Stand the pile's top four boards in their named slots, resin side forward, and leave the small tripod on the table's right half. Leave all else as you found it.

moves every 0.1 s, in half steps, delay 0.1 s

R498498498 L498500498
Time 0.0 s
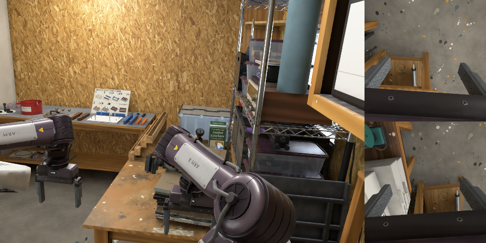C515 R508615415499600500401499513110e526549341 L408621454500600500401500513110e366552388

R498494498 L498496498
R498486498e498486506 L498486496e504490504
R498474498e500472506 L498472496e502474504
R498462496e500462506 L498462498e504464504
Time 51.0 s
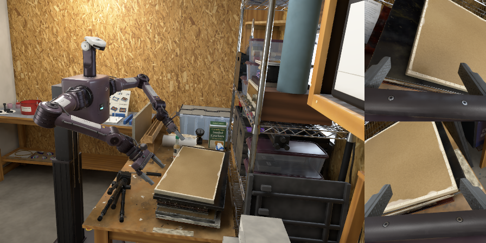C515 R478651568578562497474528408110e361573541 L509651702572562468482472406110e427572786

R498502494494492492500e496508500
R498500502
hold
hold
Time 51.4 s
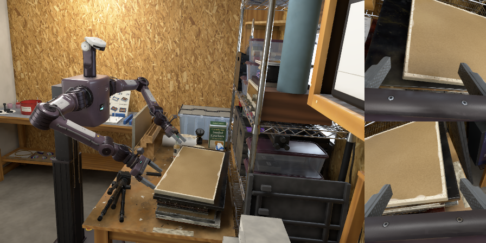C515 R478653566582557499482525405110e359574541 L509652701575557465474476406110e426574786

hold
R500498502 L500500502
L502502502
R500498502
hold
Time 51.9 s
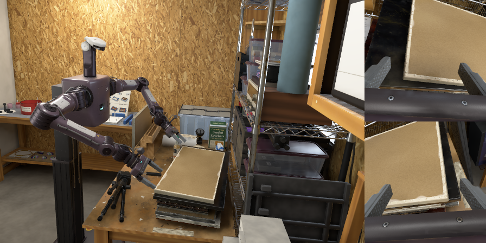C515 R478652566582557499482525405110e360574541 L509653701574557465474476406110e427574786

hold
hold
R520508499 L520508493
R544518496e562502500 L543518485e523504483
R556524494498498500500 L553524480e541510461
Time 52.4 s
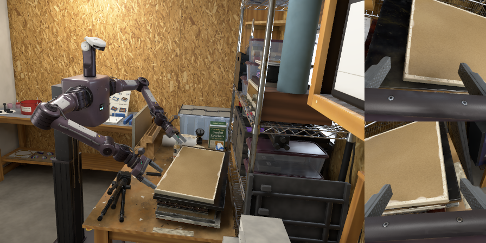C515 R482654566582557499482525405110e366574541 L512654700575557465474476406110e430576783

R550526498 L549524480e542510457
R532518509 L523518477500500498500e531512465
R507514522 L495514476e521512475
R499504534 L483506469e519510477
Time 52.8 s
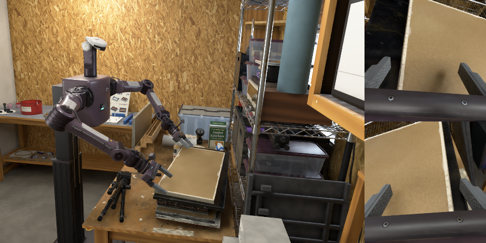C515 R492660566582557499483524404110e376576542 L521659695575557465474476406110e437578776

R501498540 L485500465e519506477
R495498534 L481498473
R483496537 L469496477
R465494541 L449494482
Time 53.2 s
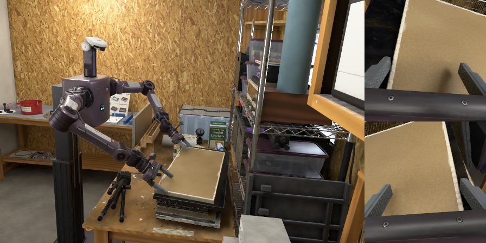C515 R492660568582557495480521404110e377576542 L520660693576557469477479405110e438578775

R448492546 L432492486
R438492548 L424492487
R438492546 L424492487
R444492544 L428494485
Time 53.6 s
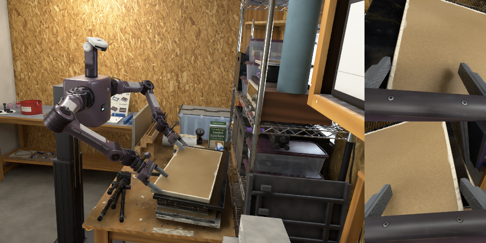C515 R482660571582557495480520404110e368576541 L511660695577556469476480405110e433578780

R448492544 L432494486e477516519
R448492544 L432494486e477512519
R449492540 L434494490e479504517
R455494514 L454494510
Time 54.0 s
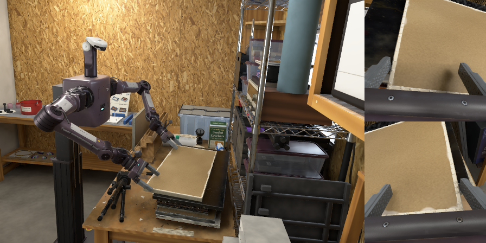C515 R472660573582557495480520404110e359576541 L500660697577556469476480405110e427580785

R468496487 L475494531
R481498477 L493496532
hold
hold
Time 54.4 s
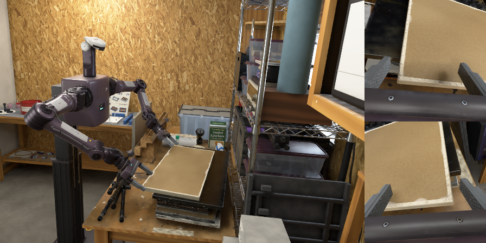C515 R465659571582557499483523404110e354575541 L495659702575556465474476406110e422579789

hold
hold
hold
R492496502 L494496504
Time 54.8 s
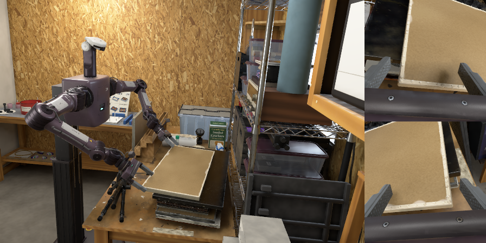C515 R467659570582557499483524404110e354575541 L497659701575557465474476406110e422579789

R494496500 L494496504
hold
hold
hold
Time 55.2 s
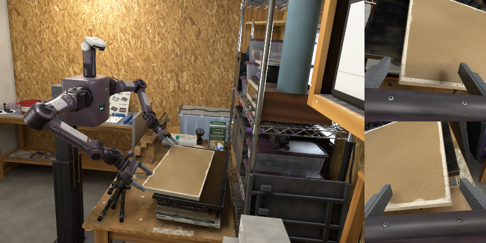C515 R466659570582557499483524404110e354575541 L496659702575556465474476406110e422579789

R498498502
R498500500516508499500 L498502502486492508500
R500506498546520498500 L502508504459476521500
R500514490568530496500 L506516510439464532500
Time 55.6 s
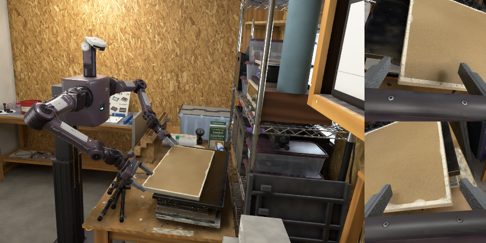C515 R466659570583556501478534408110e354575541 L496660702574557464480467408110e421580790

R501518482578536495500 L507520518429458538500
R501522482582538495460 L507522520427456537460
R501520484584536495460 L509522516427454535460
R504516498578534495460 L506518500431456532460
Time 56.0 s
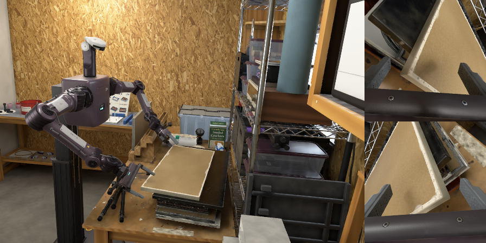C515 R467664566586550511461579453110e357576541 L498665705571555457522424439110e418583791

R509510522566530496500 L499510478439464524500
R513502538552524498464 L493502462451472516460
R512498546538518497500 L490498454466482511500e525520479
R509490538522510499466 L489492462480492505462
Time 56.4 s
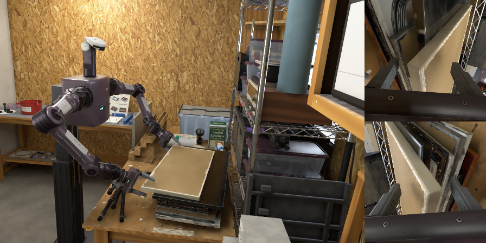C515 R470666572590541514458591502070e365579541 L498667699574548453547413484070e421588788

R501480518 L497480484492498498500
R500466504 L498466496496502494500
R504446500500500496500 L504446498496506490500
R508430500 L508430498498506490500
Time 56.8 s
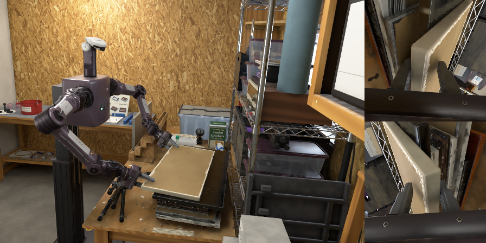C515 R471662575590540514458590510040e361578541 L498662696575544450546412491040e420587789

R512420500 L514422498498504492500
R518414499500500500460 L520416497498502494460
R526410497 L528412495
R534412495502500508500 L536414493502500508500
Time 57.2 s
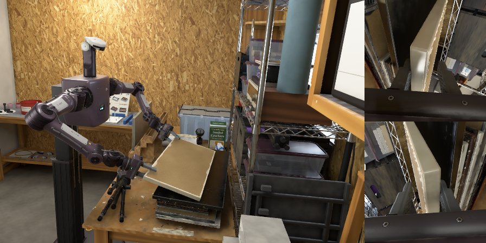C515 R474646574590540514458590510040e352574542 L501646694575540448542410491040e417582792

R540418495505498522500 L540422491505500522500e522458491
R546420494507498532500 L544428494509500532500
R550424494509500534500 L548434496509500536500
R554428492507500536500 L552436496509500536500
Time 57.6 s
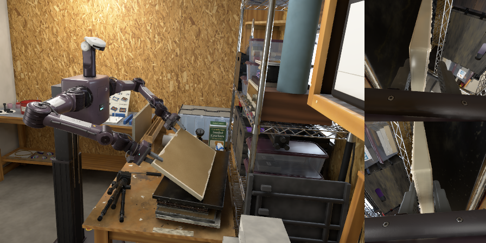C515 R482630572581556517442581513022e357573541 L510629692566555449557419487039e424573788

R558432490507500536500 L556440494511500536500
R560440490507502536500 L564438492509500534500
R560448488507500536500 L562446490509500534500
R554442490507500532500 L556438492509500530500
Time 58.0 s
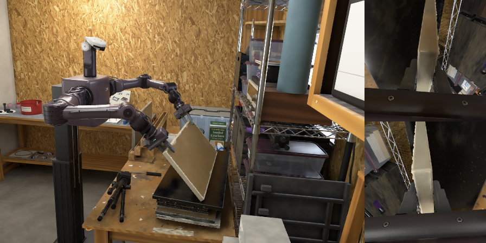C515 R496617569563575521422561518022e381568543 L523618689548575454578440482022e439564773

R542426493505500524500 L542424495507500524500e545440412
R508416508503500522500 L504412510505498520500
R461414531503498518500e541442529 L449412534503498518500
R426414547501496516500e507440518 L410426551502496514500e475454519
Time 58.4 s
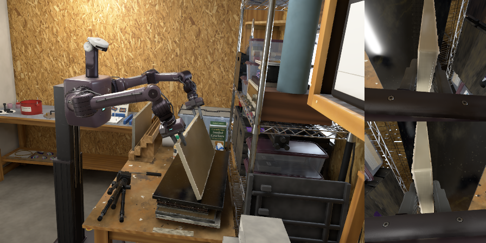C515 R504605569542587527409537520022e398556551 L530606689527587459591463480022e444552760

R410428555501496518500e499440518 L394430562501496518500e465446529
R418444557503496520500e497442518 L400440563503496518500e459446525
R428462550503496518500e489444518 L410456557503496518500e457450527
R430470546501496518500e479444517 L414468553503496518500e451456532
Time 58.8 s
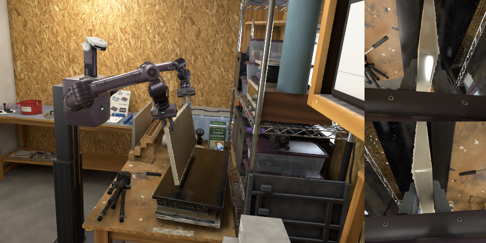C515 R485593581524592531403519518022e395543554 L507594702511592463597481482022e435540768

R426472547501496516500e472448513 L414468555503496516500e443458534
R418470551502496514500e470456511 L406468557504496514500e439462534
R410468553502496514500e470460511 L400466559504496514500e437464530
R428472542500498512500e482468513 L420472547502498510500e453472516
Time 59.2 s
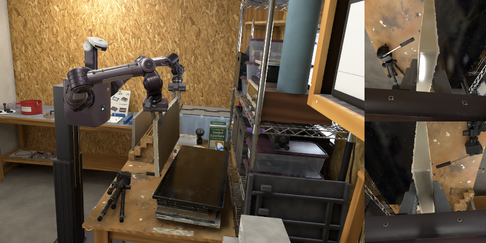C515 R470589591509594534401504516022e387534555 L488589713498594466599497484022e421532776

R465482519e498482512 L461482525e482484501
R496492500e506492508 L496492504e500494494
Re506494506 L510496496500500498500e504496492
Le504496492
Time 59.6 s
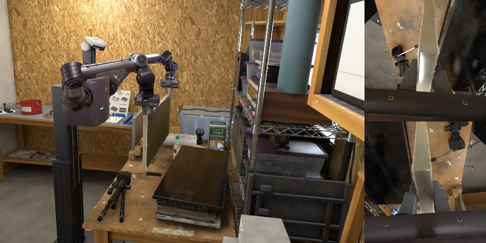C515 R462587596505594534401500515022e386533556 L480587718495594466599500485022e418531777

hold
B500501500
B498506501
B496513503
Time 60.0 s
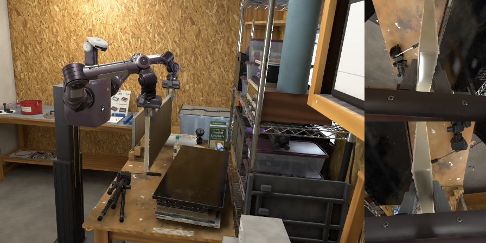C515 R463587595505594534401500515022e385533556 L481588717495594466599500485022e417531779

B495520504
B494526506
B492532507
B491538508
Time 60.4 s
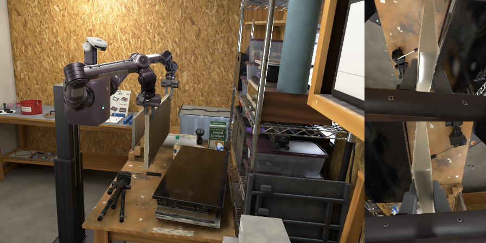C515 R463587607505594534401500513022e387532569 L480587729495594466599500487022e414531791

B489543509
B488547510
B487551510
B486555511
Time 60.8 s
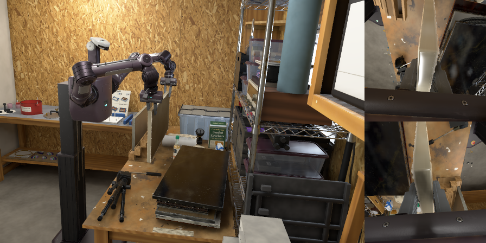C515 R463587631504594534401500511022e387533591 L476587753496594466599500489022e408531815

B485557512
B485559513
B484561513
B484562513
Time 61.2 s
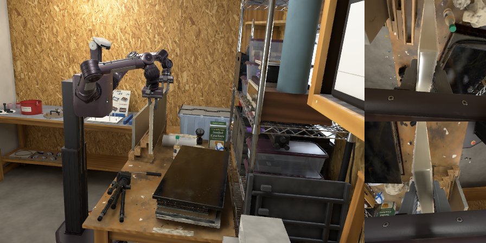C515 R462587662502594534400500507022e387533620 L470588784498594466600500493022e400531844

B484562513
B484561513
B484560513
B485558512
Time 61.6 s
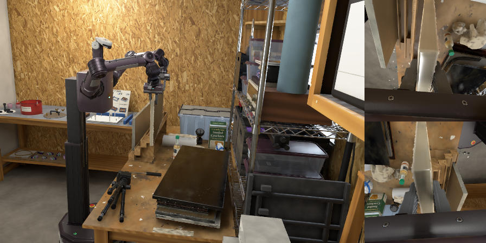C515 R459587695501594534400500503022e386533649 L462588818499594466600500497022e390531874

B486555511
B487551511
B488547510
B490543509
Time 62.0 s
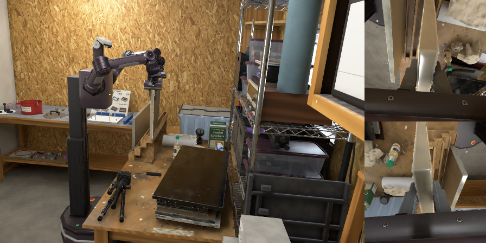C515 R455587724500594534400500499022e384533674 L454588847500594465600500501022e380531899

B491538508
B492532507
B493526505
B495520504
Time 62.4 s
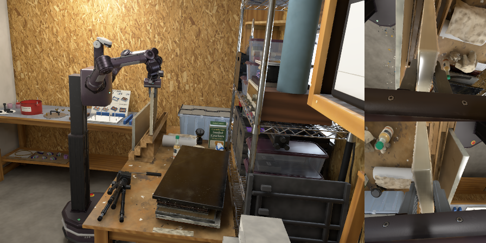C515 R452587743499594534400500497022e383533690 L448588866501594465600500503022e374531914

B497514503
B498507501
hold
L494488496
